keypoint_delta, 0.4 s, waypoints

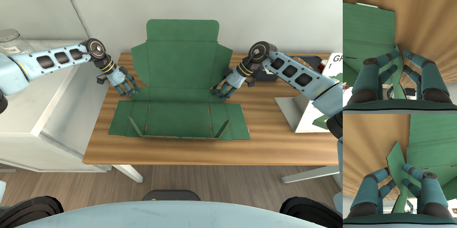R 214 468 431, -43 90 2, -14 -5 -99, 9, tips 18 -13 131, 19 12 131, -19 13 132, -19 -12 131. L -180 468 440, 42 91 -1, -8 5 100, 6, tips 19 13 131, 19 -9 129, -19 -13 131, -19 12 131. Base. Head 0 56. Camera 515, 0 83 56, 100 0 0

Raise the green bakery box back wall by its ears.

R503499494504501496500499506t500500500i500500500m500500499r500500500 L507498497493503503500501495t500500500i500498502m500500500r500501500 B500500500
